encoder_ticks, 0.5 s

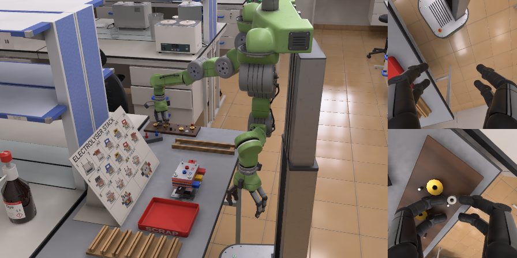R joints 33 42 20 11 25 -86 59, 548 -503 14, 0 0 -100, 39 -92 0, 21, tips 18 -19 131, 18 19 131, -18 18 130, -18 -18 130. L joints 78 -58 45 124 58 -145 -54, 114 346 131, 0 0 -100, -83 56 0, 93, tips 18 54 147, 18 -54 147, -18 -55 146, -18 55 147. Torso joints 830. Base. Camera 180 1517 1076, 8 -88 -48, -100 -8 -4
2426,2527,2272,2168,2333,1068,2717,21,18,-19,131,18,19,131,-18,18,130,-18,-18,130,2935,1388,2564,3459,2707,397,1434,93,18,54,147,18,-54,147,-18,-55,146,-18,55,147,830,0,0,2048

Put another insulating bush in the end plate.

2425,2524,2254,2200,2338,1057,2722,18,18,-16,131,18,16,131,-18,16,130,-18,-16,131,2934,1377,2580,3452,2703,402,1431,93,18,54,147,18,-55,147,-18,-55,146,-18,55,146,828,0,0,2048
